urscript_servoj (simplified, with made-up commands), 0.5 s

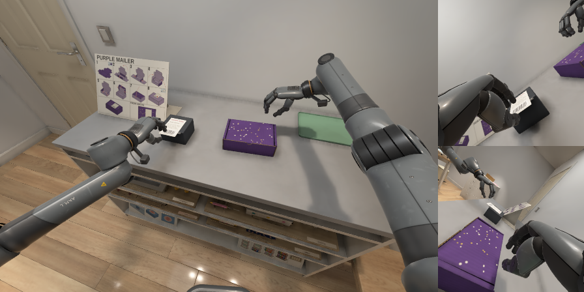R joints 72 34 -30 32 105 -80 -73, 741 -185 988, 10 33 -94, 23 91 34, 22, tips 17 28 124, 25 66 124, 6 66 125, -14 66 121. L joints 3 65 -23 119 1 -26 62, 607 256 961, 57 -15 -81, -78 19 -59, 22, tips 17 -27 123, 25 -66 124, 6 -66 124, -14 -66 121. Torso joints 631. Base. Camera 132 4 1388, 70 4 -71, 5 -100 0
right: servoj([1.2567, 0.6012, -0.5177, 0.5606, 1.8408, -1.4039, -1.2800])
right: rq_move(197)
right: set_thumb([0.017, 0.028, 0.124])
right: set_index([0.025, 0.066, 0.124])
right: set_middle([0.006, 0.066, 0.125])
right: set_ring([-0.014, 0.066, 0.121])
left: servoj([0.0512, 1.1306, -0.4029, 2.0760, 0.0111, -0.4505, 1.0863])
left: rq_move(196)
left: set_thumb([0.017, -0.027, 0.123])
left: set_index([0.025, -0.066, 0.124])
left: set_middle([0.006, -0.066, 0.124])
left: set_ring([-0.014, -0.066, 0.121])
set_torso([0.631])
set_base([0.000, 0.000, 0.0000])

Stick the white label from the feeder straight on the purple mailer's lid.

right: servoj([1.2582, 0.5998, -0.5177, 0.5568, 1.8403, -1.4042, -1.2817])
right: set_thumb([0.017, 0.027, 0.124])
right: set_middle([0.006, 0.065, 0.125])
right: set_ring([-0.015, 0.066, 0.121])
left: servoj([-0.0827, 0.5514, -0.2058, 1.8364, -0.4265, -0.0558, 0.9490])
left: rq_move(197)
left: set_thumb([0.016, -0.027, 0.124])
left: set_middle([0.006, -0.066, 0.125])
left: set_ring([-0.015, -0.066, 0.121])
set_base([0.000, 0.000, -0.0002])
